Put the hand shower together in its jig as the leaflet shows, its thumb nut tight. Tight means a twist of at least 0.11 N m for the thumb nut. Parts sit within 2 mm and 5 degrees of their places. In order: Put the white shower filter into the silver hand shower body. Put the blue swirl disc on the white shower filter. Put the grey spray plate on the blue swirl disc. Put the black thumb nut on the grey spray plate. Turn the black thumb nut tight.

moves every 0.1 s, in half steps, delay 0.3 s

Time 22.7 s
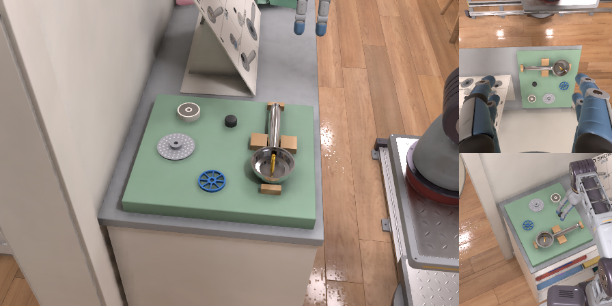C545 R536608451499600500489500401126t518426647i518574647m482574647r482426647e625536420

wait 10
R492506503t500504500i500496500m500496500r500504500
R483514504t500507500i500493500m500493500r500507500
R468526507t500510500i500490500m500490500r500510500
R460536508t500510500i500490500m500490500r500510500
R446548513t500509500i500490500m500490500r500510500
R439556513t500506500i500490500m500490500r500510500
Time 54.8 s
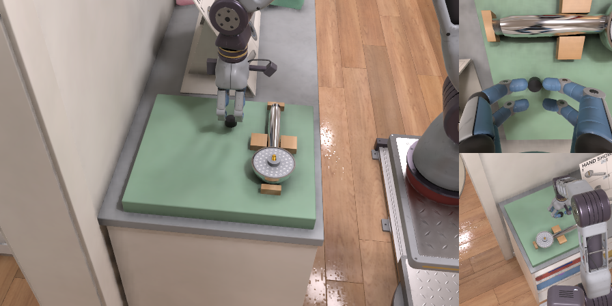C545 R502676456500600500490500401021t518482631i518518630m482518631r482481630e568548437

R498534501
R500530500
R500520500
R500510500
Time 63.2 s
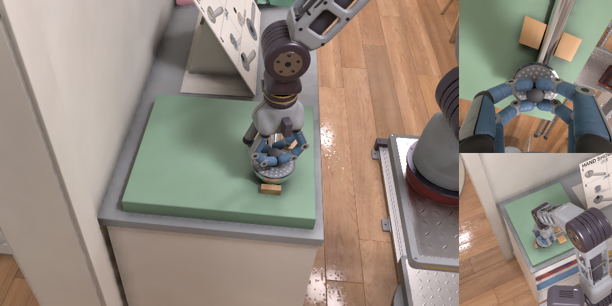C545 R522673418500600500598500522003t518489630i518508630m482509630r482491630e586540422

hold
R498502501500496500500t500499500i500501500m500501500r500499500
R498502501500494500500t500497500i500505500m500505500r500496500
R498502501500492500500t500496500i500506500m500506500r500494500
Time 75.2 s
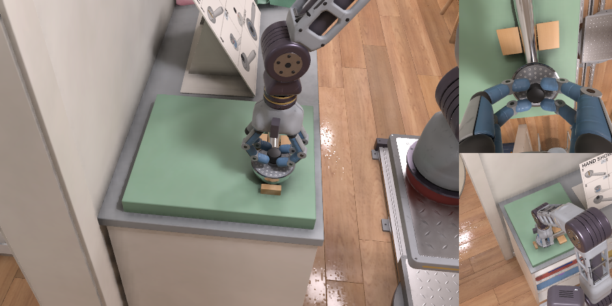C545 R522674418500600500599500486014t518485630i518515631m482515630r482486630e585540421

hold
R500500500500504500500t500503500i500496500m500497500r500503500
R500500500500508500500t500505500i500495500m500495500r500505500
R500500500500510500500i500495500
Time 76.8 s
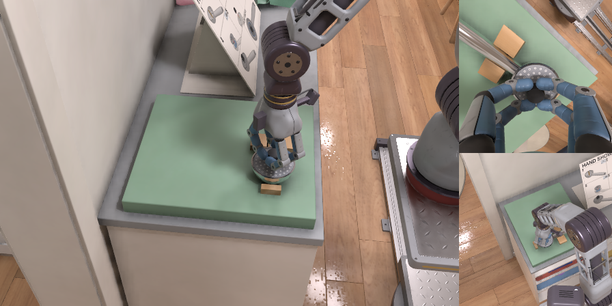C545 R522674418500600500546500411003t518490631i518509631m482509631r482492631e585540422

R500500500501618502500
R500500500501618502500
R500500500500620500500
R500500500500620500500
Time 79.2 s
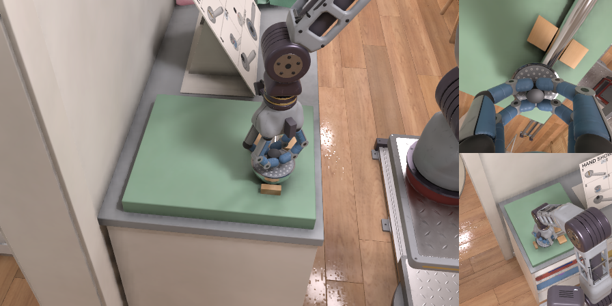C545 R522674419500600500595500530003t518490630i518509631m482509630r482491631e585540422

hold
R500500500500498500500t500501499i500498499m500499499r500502499
R500500500500496500500t500499500i500499500m500499500r500501500
R500500500500494500500i500501500m500501500r500499500
R500500500500490500500t500499500
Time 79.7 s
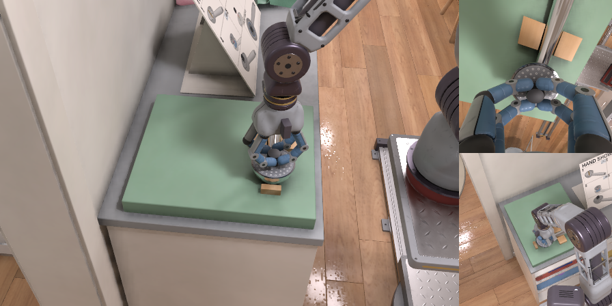C545 R522674418500600500597500522003t518490630i518509631m482509630r482491631e585540422

R500500500500486500500t500499500i500502500m500502500r500498500
R500500500500480500500t500498500
R500500500500462500500t500495500i500504500m500505500r500496500
R500500500499442498500i500505500r500495500
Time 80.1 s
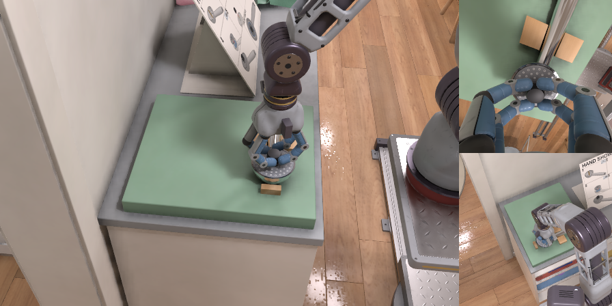C545 R522674418500600500596500529006t518488630i518510631m482510631r482490631e585540421

R500500500499416498500t500498500m500503500r500496500
R500500500499396498500t500501500
R500500500498384501500
R500500500498380501500i500500499
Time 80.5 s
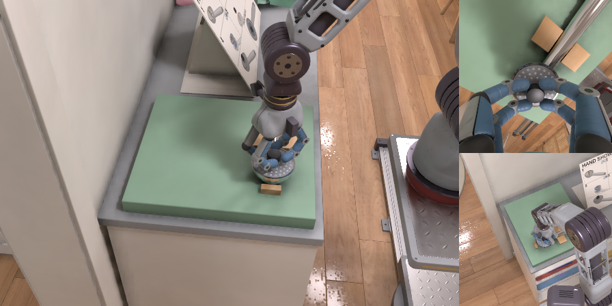C545 R522674419501600500578500562015t518484630i518515631m482515631r482485631e585540422

R500500500498380501500
R500500500499380498500r500501500
R500500500499380498500
R500500500500380500500
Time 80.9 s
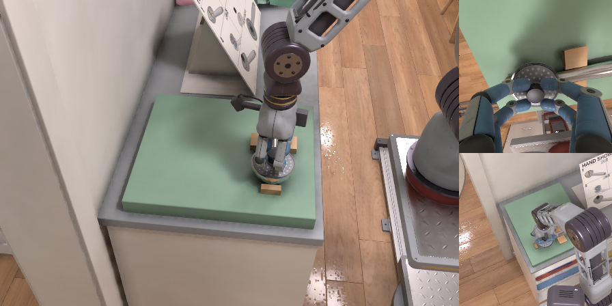C545 R522674418500600500509500600014t518485631i518515631m482515631r482485631e585540421

R500500500498380501500
R500500500497380499500
R500500500499380498500
R500500500500380500500
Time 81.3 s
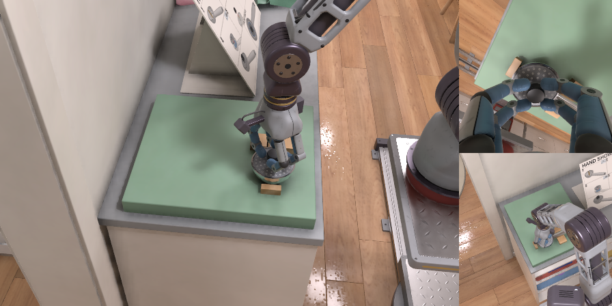C545 R522674418500600501440500580014t518485631i518515630m482515631r482486631e585540421

R500500500500378500500
R500500500497380499500
R500500500499380498500
R500500500500380500500
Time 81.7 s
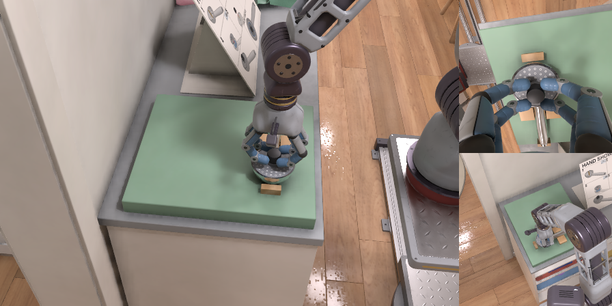C545 R522674418500600500401500510014t518485631i518515630m482515631r482486631e585540421

R500500500500380500500
R500500500497380499500
R500500500499380498500
R500500500500382500500
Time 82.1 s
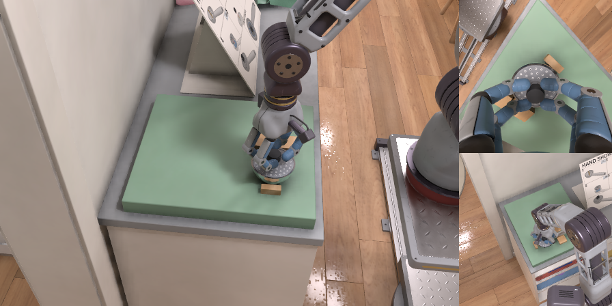C545 R522674418500600500433500426014t518485631i518515630m482515631r482486631e585540421

R500500500500398500500
R500500500499420498500
R500500500499454498500
hold
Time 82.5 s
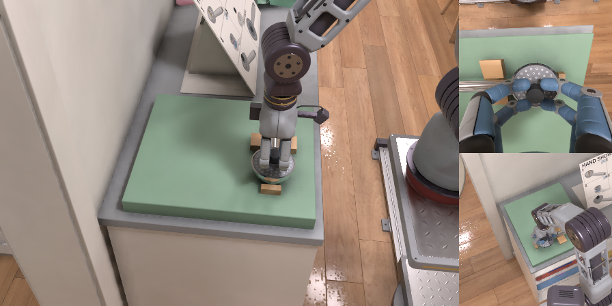C545 R522674418500600500505500400014t518485631i518515630m482515631r482486631e585540421

hold
hold
R500500500500504500500t500503500i500497500m500496500r500504500
R500500500500508500500t500505500i500495500m500495500r500505500
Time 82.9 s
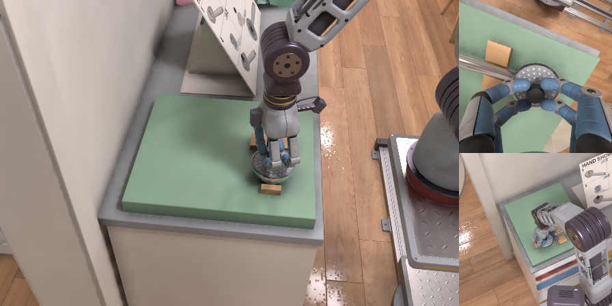C545 R522674418500600500525500403014t518485631i518515630m482515631r482486631e585540422

R500500500501510502500m500495500r500505500
R500500500501512502500t500504500i500495500m500495500r500506499
R500500500500514500500t500499500i500495500m500499499r500506499
R500500500500520500500i500495500m500500499r500506499
R500500500500536500500i500495500
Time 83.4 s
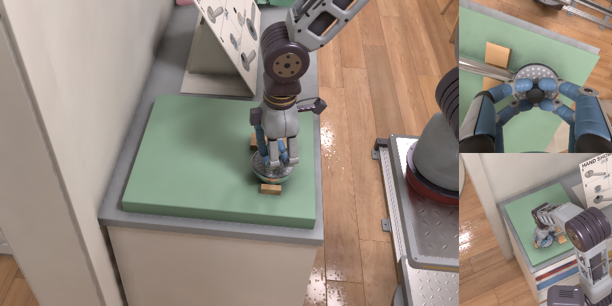C545 R522674419500600500520500402006t518489631i518511630m482511631r482489631e585540421

R500500500500558500500t500502499i500498498m500496498r500503498
R500502500500584500500t500503498m500495498r500503497
R500502500500604500500i500498497
R500500500500614500500t500502499i500497498r500504497
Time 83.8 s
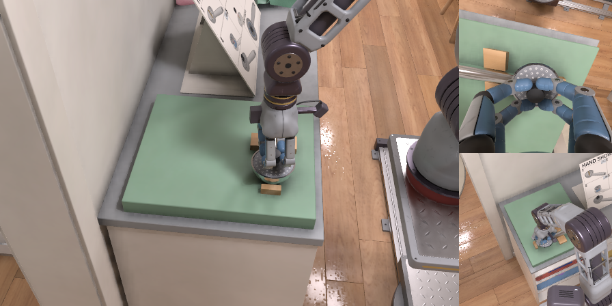C545 R522674418500600500501500400004t518488631i518508632m482511631r482492632e585540422

R500500500502618499500r500504498
R500500500503618501500
R500500500503618501500
R500500500501618502500
